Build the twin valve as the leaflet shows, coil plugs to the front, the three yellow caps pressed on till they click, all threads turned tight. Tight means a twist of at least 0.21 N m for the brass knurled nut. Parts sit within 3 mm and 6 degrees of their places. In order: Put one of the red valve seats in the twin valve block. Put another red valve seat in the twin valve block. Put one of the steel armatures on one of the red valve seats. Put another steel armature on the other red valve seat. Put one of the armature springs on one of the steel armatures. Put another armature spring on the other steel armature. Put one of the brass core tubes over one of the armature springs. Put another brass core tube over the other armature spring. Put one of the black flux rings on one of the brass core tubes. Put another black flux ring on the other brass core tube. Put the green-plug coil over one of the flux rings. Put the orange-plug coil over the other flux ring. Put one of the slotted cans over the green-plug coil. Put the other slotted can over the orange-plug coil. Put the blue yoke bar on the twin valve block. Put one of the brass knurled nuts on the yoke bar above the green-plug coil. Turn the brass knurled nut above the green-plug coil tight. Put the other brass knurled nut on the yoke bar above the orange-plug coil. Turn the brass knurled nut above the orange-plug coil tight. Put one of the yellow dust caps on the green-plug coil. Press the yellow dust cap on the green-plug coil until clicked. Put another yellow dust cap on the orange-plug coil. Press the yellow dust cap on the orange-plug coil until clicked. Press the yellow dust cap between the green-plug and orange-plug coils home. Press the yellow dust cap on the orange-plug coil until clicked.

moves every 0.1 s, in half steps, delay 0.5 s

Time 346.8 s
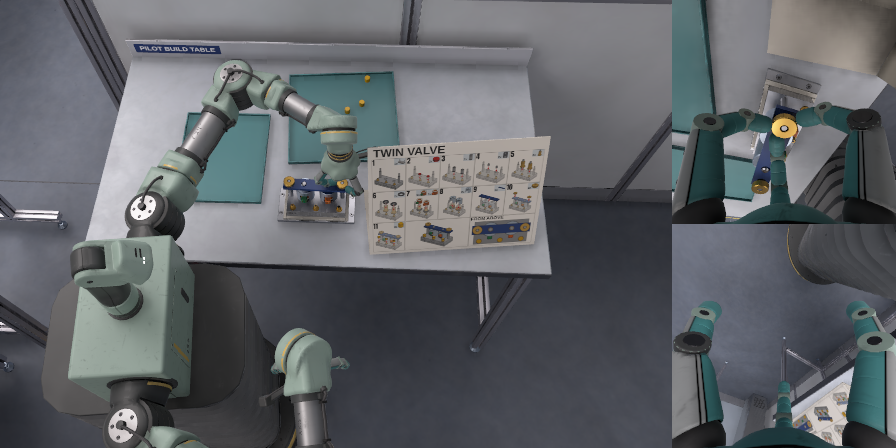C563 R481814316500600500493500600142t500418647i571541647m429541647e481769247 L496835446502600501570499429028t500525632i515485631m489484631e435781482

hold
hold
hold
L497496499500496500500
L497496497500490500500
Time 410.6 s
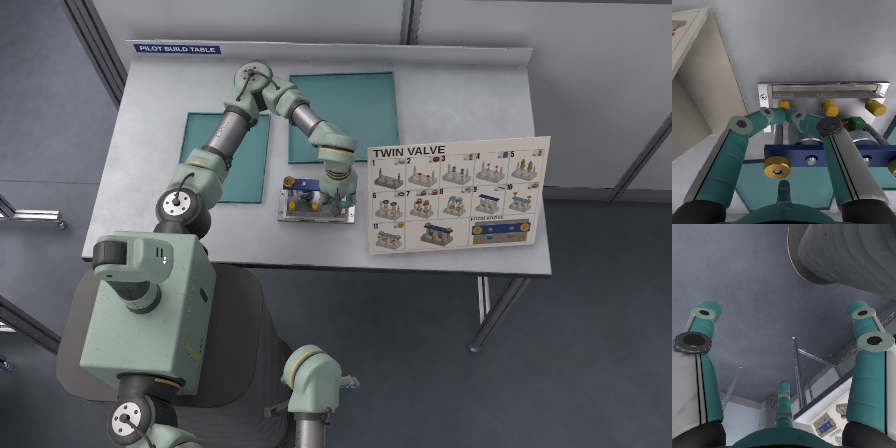C563 R485814309499600500506500600142t500418647i571541647m429541647e476769241 L494841438499600500411499455071t500508647i509497647m403444627e445789487

L466514507t500500499
L482516503
L492516501
L496516500
L497518499
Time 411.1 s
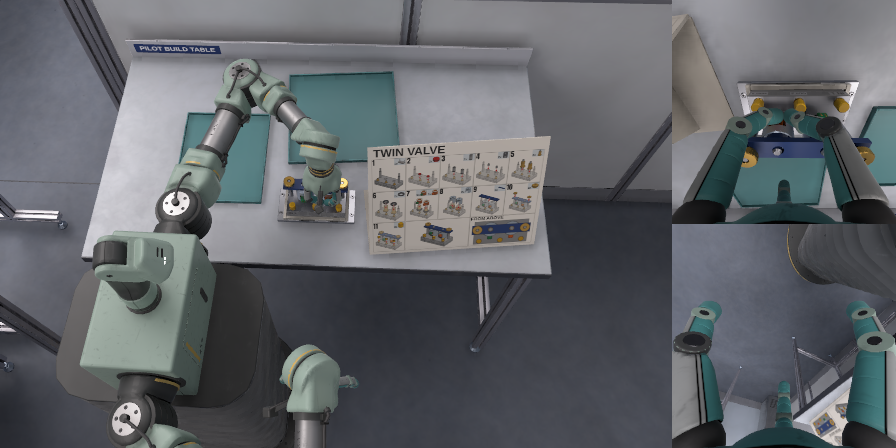C563 R485814308500600500506500600142t500418647i571541647m429541647e476769240 L483838438500600500411500455070t500508647i508495647m403444627e437789490

L497522499
L496526501i499501500
L497530503t500499500
L495530504t500498500i500501502
Lt500497500i500502502
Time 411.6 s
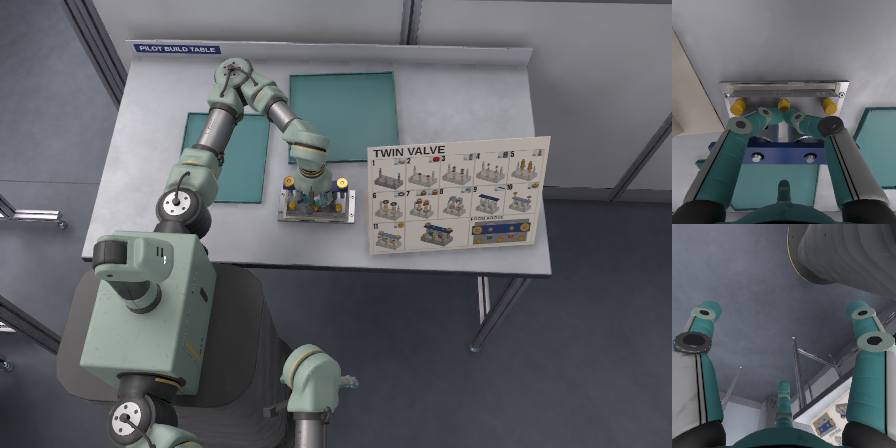C563 R485814308500600500506500600142t500418647i571541647m429541647e476769240 L479841439500600500411500455070t500508646i508495647m403444627e433790491

Lt500496501i499503502
Li500505501
Lt500496500i502505502
hold
hold
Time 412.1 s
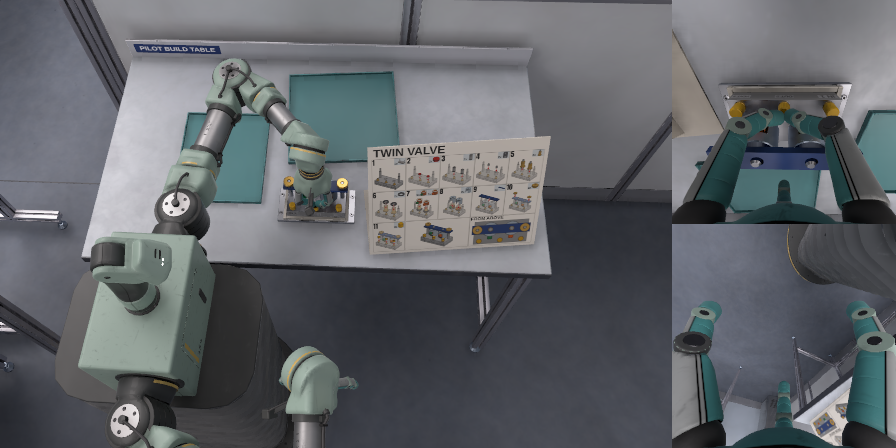C563 R484814308500600500506500600142t500418647i571541647m429541647e476769240 L479842438501600500411501455070t500509646i506495645m403444627e433790491

L499532507
L499534507
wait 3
L500516504
L500498504
L501484502
L498476501504500500500
L497470493514500498500t500500497i503499500
L495468483527500498500t500500497
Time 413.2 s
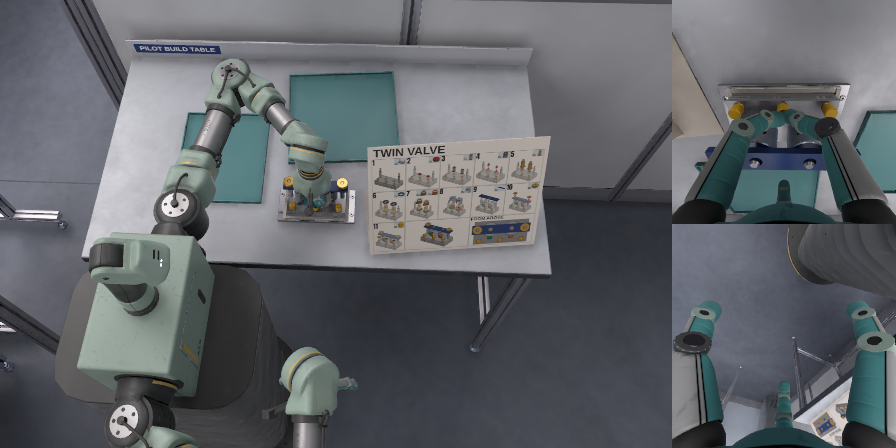C563 R484814308500600500506500600142t500418647i571541647m429541647e476769241 L479842438501600500411500455067t500507647i504496645m403444627e433790491

L496468474538500498500t500499498
L497470471546500497500t500499500
L498474473546500497500e613460448
L497476475542500496500e600454449
L498482484529500497500e571456456
